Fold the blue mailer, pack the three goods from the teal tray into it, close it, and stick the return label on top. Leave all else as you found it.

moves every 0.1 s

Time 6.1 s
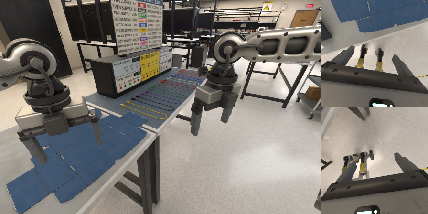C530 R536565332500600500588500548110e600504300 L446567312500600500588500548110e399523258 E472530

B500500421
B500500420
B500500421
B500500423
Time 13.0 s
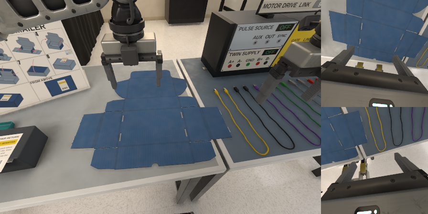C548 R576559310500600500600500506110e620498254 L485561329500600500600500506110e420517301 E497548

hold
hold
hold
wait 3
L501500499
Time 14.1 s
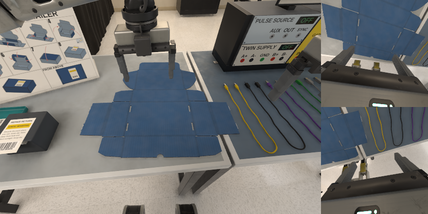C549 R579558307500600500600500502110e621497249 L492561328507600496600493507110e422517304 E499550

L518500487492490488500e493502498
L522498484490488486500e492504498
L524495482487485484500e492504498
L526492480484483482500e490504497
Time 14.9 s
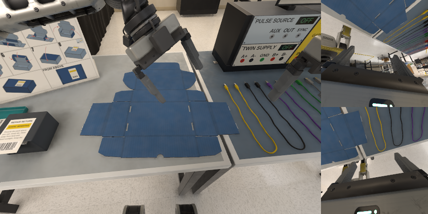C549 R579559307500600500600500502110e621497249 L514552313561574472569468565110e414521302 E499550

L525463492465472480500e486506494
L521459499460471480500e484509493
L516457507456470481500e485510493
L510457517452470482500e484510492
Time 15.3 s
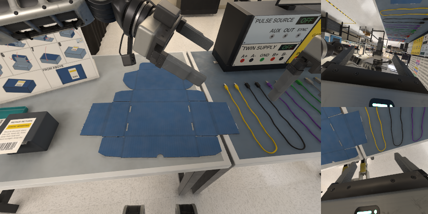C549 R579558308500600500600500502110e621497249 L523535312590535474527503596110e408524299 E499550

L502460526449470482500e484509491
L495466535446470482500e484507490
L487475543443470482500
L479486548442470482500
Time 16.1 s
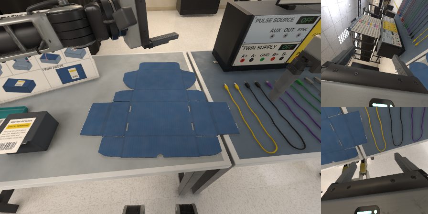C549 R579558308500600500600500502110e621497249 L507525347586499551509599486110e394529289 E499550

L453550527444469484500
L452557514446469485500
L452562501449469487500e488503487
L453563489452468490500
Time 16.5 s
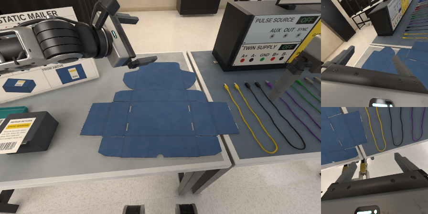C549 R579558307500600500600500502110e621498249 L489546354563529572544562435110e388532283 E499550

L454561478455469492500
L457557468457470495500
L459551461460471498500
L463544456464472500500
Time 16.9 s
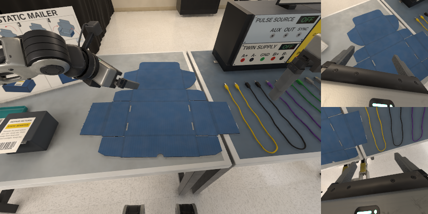C549 R579558308500600500600500502110e621497249 L469571343537570561579511440110e384533278 E499550

L466537453468474502500
L469530452471477504500
L472523454474480505500
L476516458477483506500
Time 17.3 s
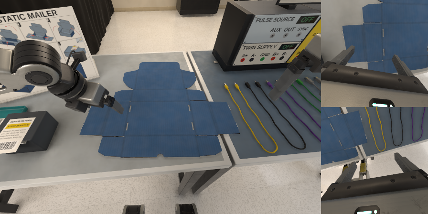C549 R579558308500600500600500502110e621497249 L453587320514595528597493477110e381534273 E499550

L479511462481486506500
L483508468484488506500
L486505474487491505500
L490503480491493504500
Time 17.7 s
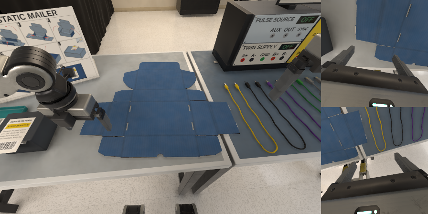C549 R579558307500600500600500502110e621497249 L445591306503600506600497497110e379534271 E499550

L493501486494495503500
L497500493
L499500499
hold
hold
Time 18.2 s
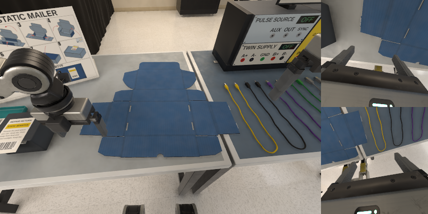C549 R579558307500600500600500502110e621497249 L443591302500600500600500501110e379534270 E499550

hold
hold
R497500500500502502500
R493501500501506505500e502500497
R489501500501509509500e502501496
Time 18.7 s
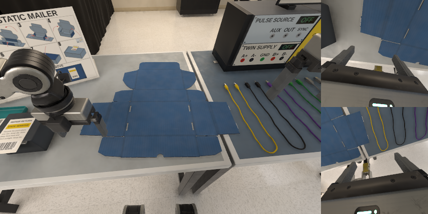C549 R577559308495600501600505496110e621498249 L443592302500600500600500501110e379535270 E499550

R485501500500512512500e503504495
R481500502500516515500e504507494
R477498503500520518500e505508492
R473495504499523522500e505509491
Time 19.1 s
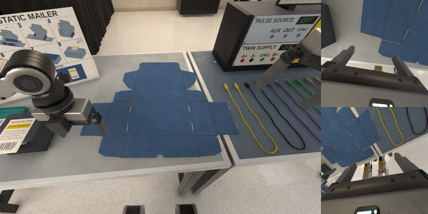C549 R568558308472596505591529471110e623500246 L443592302500600500600500501110e379535270 E499550

R470491506497526525500e505511491
R468487510494529528500e506513492
R468481513492532532500e506514491
R470475516489534535500e506515490
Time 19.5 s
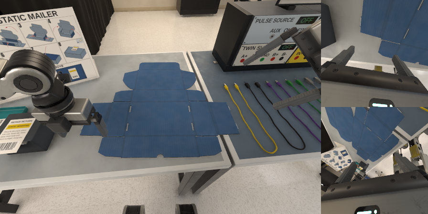C549 R554551313438576518549556433110e625505242 L443592302500600500600500501110e379535270 E499550

R473470519485535538500e507520491
R478466524481536541500e506521494
R485462527477536544500e506521493
R494462530472535548500
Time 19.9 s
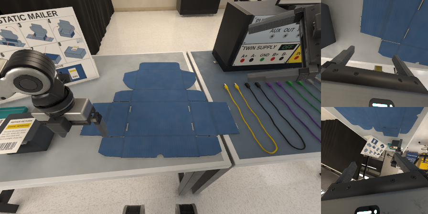C549 R546538322418543537482543411110e628513239 L443592302500600500600500501110e379534270 E499550

R502464533469533551500
R510470536466531552500e504523501
R517478536463529553500e503524504
R521489535460527555500e503524506
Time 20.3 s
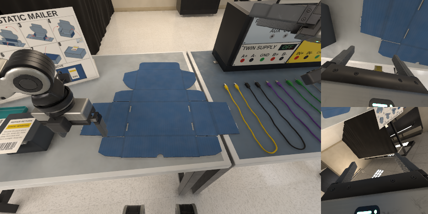C549 R552525339427503568439452437110e629523239 L443592302500600500600500501110e379535270 E499550

R523501534459525556500
R522515531457523555500
R519528526456522553500
R513539520456521551500e498518516
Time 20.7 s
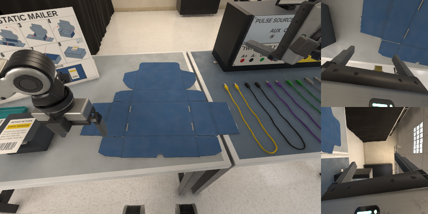C549 R560533351453506588495400504110e629532244 L443592302500600500600500501110e379535270 E499550

R506548512456521548500e497513518
R499553503456522544500e496509520
R493558493455522539500e496511519
R489559484456521533500e495509519
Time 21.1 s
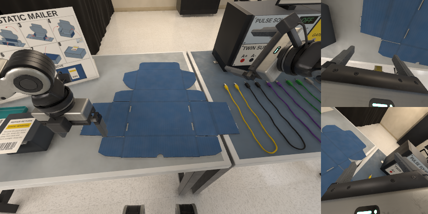C549 R559556351468541586560439552110e627537252 L443592302500600500600500501110e379534270 E499550

R486557476457521527500e495504520
R485552469459522521500e494503521
R486546463461521515500e494502520
R489540458464520510500e494499518
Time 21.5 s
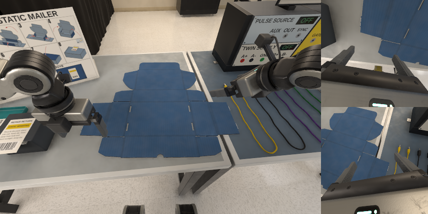C549 R553578337474577559588493548110e625538260 L443592302500600500600500501110e379534270 E499550

R493533457467520505500e495496517
R496527457470518501500e494497516
R499521459473516498500e494497515
R502515462476515496500e494496514
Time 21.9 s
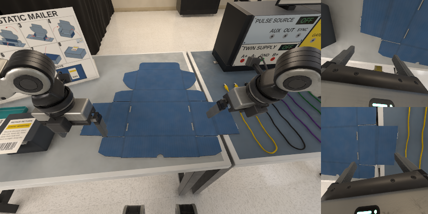C549 R551589318485595526597509522110e622537267 L443592302500600500600500501110e379534270 E499550

R504510467480513495500e494496512
R505506472484511494500e495496510
R506504476487508494500e497496507
R505502481490506495500e498497505
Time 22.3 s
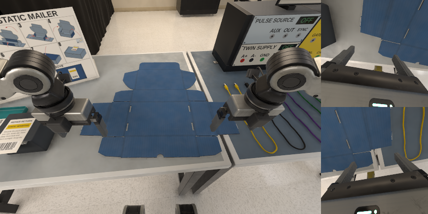C549 R554592306496600505600504505110e620535271 L443592302500600500600500501110e379534270 E499550

R504501487493505496500e497497505
R502500492496503497500
hold
hold
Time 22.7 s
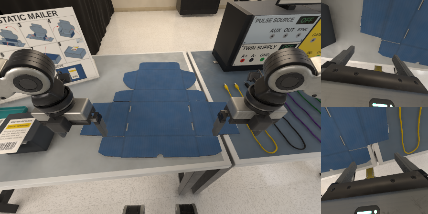C549 R554592303500600500600500501110e620534272 L443592302500600500600500501110e379534270 E499550

R498520500500500500460 L502520500499500500460
R496538500500500500460 L504538500499500500460
R497537500499500500460 L503537500500500500460
R498525500500500500460 L501525500501500500460
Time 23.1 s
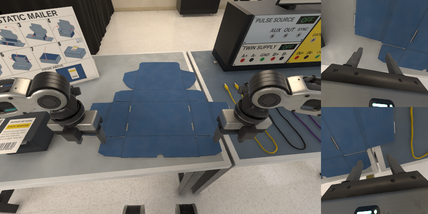C549 R553604303500600499600500501053e618539273 L444605302500600500600500501052e380539271 E499550

R499516500501500500460 L501516500501500500460
R499512500500500500462 L502511500500500500463
R499509500 L501508500
R499506501 L501506500
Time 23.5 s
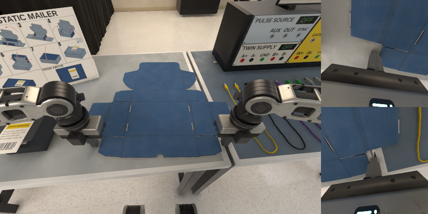C549 R553609303500600500600500501000e618542275 L445609302500600500600500501000e381542272 E499550

hold
hold
R495502500 L505501500
R492500500 L508500500
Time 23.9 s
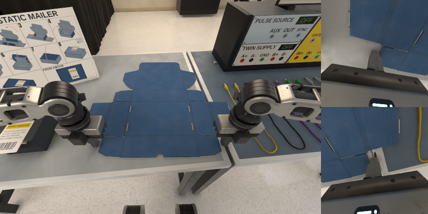C549 R552609303501600500600499501000e617542275 L446609302500600500600500501000e381542273 E499550

R491500500 L508500500
R493499500 L506499500
R495496500 L505496500
R495492500 L505492500
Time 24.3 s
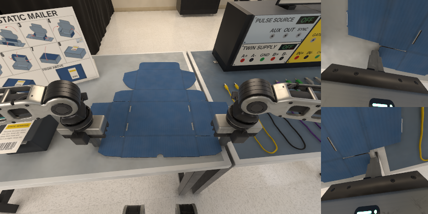C549 R551608303502600499600498501000e616542277 L447608302498600500600502502000e382542274 E499550

R494487500 L506487500
R492484500 L508484500
R490482500 L510482500
R487481500 L513481500
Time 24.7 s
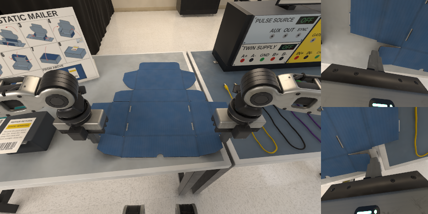C549 R549601303502600500600498501000e616540278 L449601302498600500600502502000e383540275 E499550

R485482500 L515482500
R482484500 L518485500
R479488500e490494515 L521489500
R476493500e485498518 L524493500
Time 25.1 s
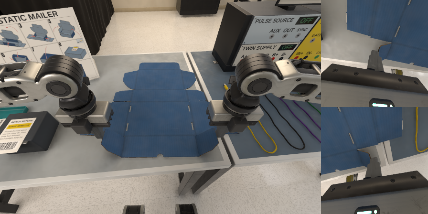C549 R542594304501600500600499501000e612538283 L455594302499600500600501501000e386538281 E499550

R471497499e481502521 L529497500
R470497500 L530497500e522499523
R469500500 L532500500
R468506500 L532506501
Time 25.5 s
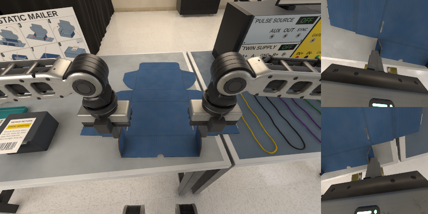C549 R529594303500600500600500501000e602539293 L469594302500600500600500501000e396539290 E499550

R469514500 L531514501
R472521499 L528521500
R478527499 L521527500
R485528500 L514528500
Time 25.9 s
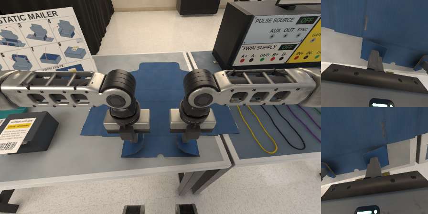C549 R518604303500600499600500501000e591545299 L479604302500600500600500501000e407545297 E499550

R493519500 L507519500
R499505500 L502505500
R506487500 L495486500
R515472500 L486471500
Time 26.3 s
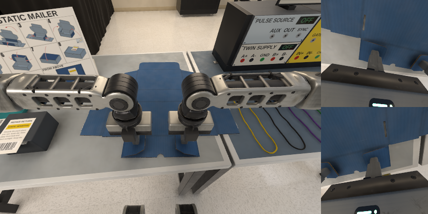C549 R519603303500600500600500501000e590546299 L479603302500600500600500501000e408546297 E499550

R528469500 L472468500
R538476503e536480479 L461476501e465479479
R545487514 L454487512e462484472
R546496527 L453496526
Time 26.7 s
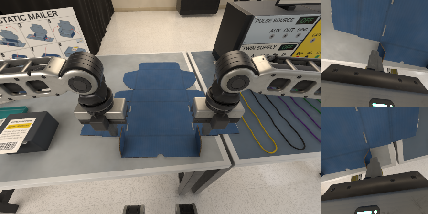C549 R536594307500600500600500501000e604539291 L462594306500600500600500501000e394538289 E499550

R535503542 L464503542
R523506554 L477506554
R516507560 L483508560
R514507561 L484508561
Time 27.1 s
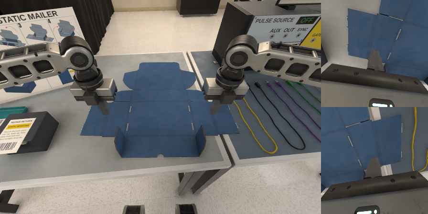C549 R546596330500600499600500501000e607538289 L451597329500600499600500501000e391538286 E499550

R514508561 L484507560e518498517
R513510560e477500519 L485509559
R511518554 L488518554
R508526545 L492527545
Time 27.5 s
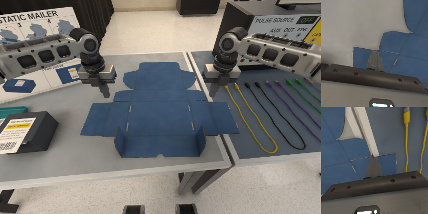C549 R552602354500600499600500501000e597539297 L445602352500600499600500501000e401539294 E499550

R504525526 L496525526
R500516509 L500516509
R498509501 L502509501
R498506500 L502506500
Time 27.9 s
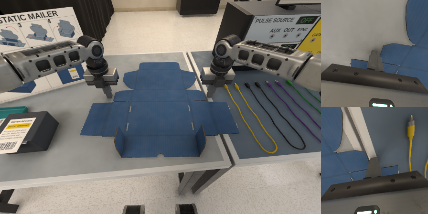C549 R553609358500600499600500501000e592543299 L444609357500600500600500501000e406543297 E499550

R498504500 L501504500
hold
hold
R495501500 L505500500
R491500500 L509500500
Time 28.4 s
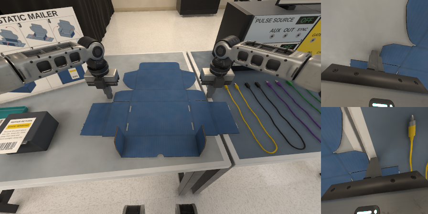C549 R552609358500600500600500501000e592543299 L444609357500600500600500501000e406543297 E499550

R490500500 L508500500
R494499500 L505499500
R494496500 L505496500
R494492500 L505492500
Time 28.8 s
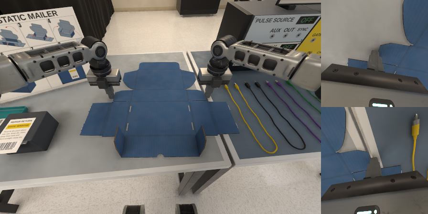C549 R550608358501600499600499500000e590543300 L446609357499600500600501502000e407543298 E499550

R493487500 L506487500
R492484500 L508484500
R490481500 L511481500
R487481500 L513480500
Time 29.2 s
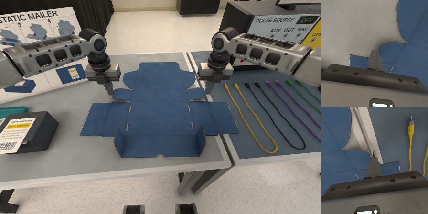C549 R549602359502600500600498501000e590541301 L447602357498600500600502502000e407540298 E499550

R484482500 L516482501
R482484500 L519485501
R479488500e491493505 L522489501
R475493500e488495506 L525493501
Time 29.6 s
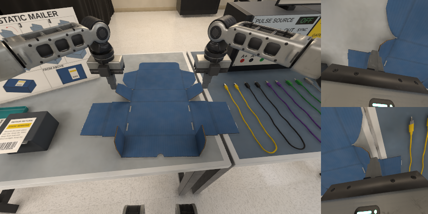C549 R545595359501600500600499500000e588537303 L452595357499600500600501502000e410537300 E499550

R471498500e485497507 L530497501
R470499500 L530498501
R468499499 L532500500e522499509
R467505500 L533505500e523499508
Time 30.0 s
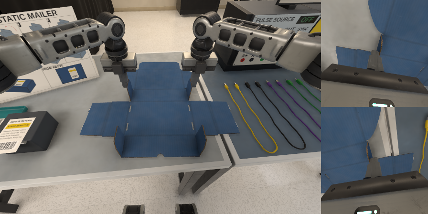C549 R531594358500600499600500501000e580536306 L466594357500600500600500501000e418537304 E499550

R469514500 L532514500
R472522500 L528522501
R478527500 L521527501
R485529500 L514528500
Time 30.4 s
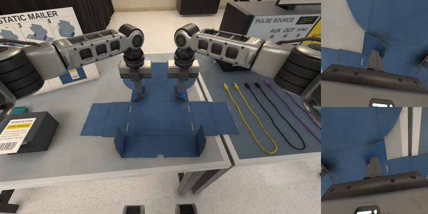C549 R519600358500600499600500501000e570541308 L477601357500600500600500501000e428541306 E499550

R493519500 L507520500
R499505500 L502506500
R506487500 L494486500
R515471500 L485470500
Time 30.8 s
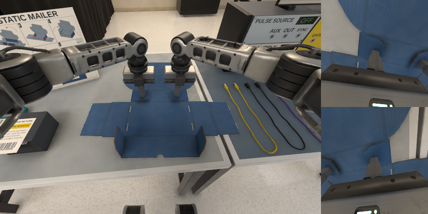C549 R517606358500600499600500501000e569542308 L479606357500600500600500501000e429543306 E499550

R528467500 L472466500
R537474498500498500510 L463473497500502500510e467484492
R538484486500490500506 L460477485500511500506
R531490474500481500512 L465476471500522500520
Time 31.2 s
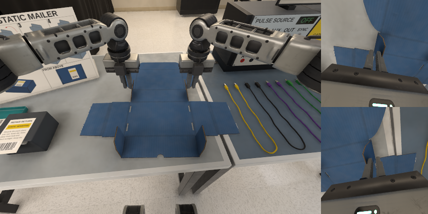C549 R532593356500600500600500507009e583537304 L465592355500600500600500494004e415536302 E499550

R513495469500475500500e529495487 L478482465500528500500
R494500472500473500515 L492490467499530500519
R482502474499473500500 L499494468499530501500
R478503476499474500515 L501495467499531501517
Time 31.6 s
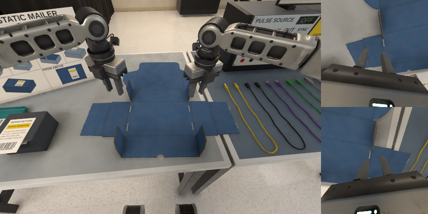C549 R532592343500600500590500544032e590536301 L459586340500600501588500453037e402534295 E499550

R475503479500474501500 L502495466499531500500e487495491
R473504483501473502515 L502496466499530500517
R469505489502473503500 L503496466500530500500
R467506494502474505516 L504497466500530500512
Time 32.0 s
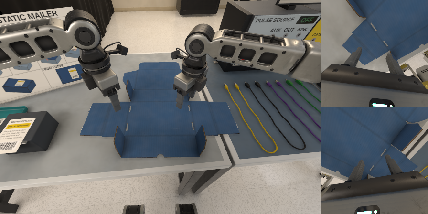C549 R520594336497600502565501576062e586538303 L460584326500600501558501419072e396532291 E499550

R465507496502474505500e482504507 L507499463499529500500
R464507498502474506516e481502507 L511502459499529500506
R463506499502475506500e478505507 L516506455499530500500
R463506499503475506516e478506506 L519510456500528500500
